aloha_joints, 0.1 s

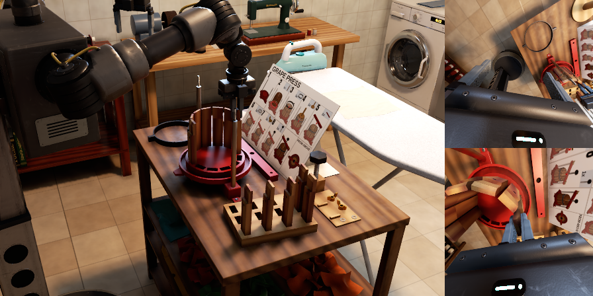R joints 107 -1 -129 70 -58 28 -98, 616 -77 1012, 1 0 -100, 99 -16 1, 10. L joints 144 38 -128 116 -72 36 -161, 451 310 1219, 0 0 -100, 65 -76 0, 110. Torso joints 803. Base. Camera -183 -1204 1681, 48 72 -50, 84 -55 1
[2.519, 0.671, -2.238, 2.026, -1.260, 0.629, -2.803, 1.00, 1.872, -0.017, -2.249, 1.220, -1.008, 0.492, -1.705, 0.09, 0.803, 0.000, 0.000, 0.000]

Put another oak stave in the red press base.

[2.519, 0.672, -2.238, 2.027, -1.260, 0.629, -2.803, 1.00, 1.869, -0.022, -2.253, 1.206, -1.011, 0.511, -1.714, 0.00, 0.803, 0.000, 0.000, 0.000]
